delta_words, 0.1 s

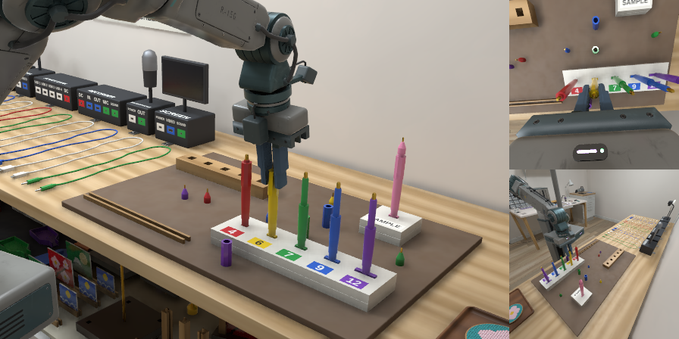R 41 339 883, 11 99 13, 77 0 -64, 16. Camera 1281, 1 35 94, 100 -3 0

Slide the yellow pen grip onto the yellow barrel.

R right 0 open 14
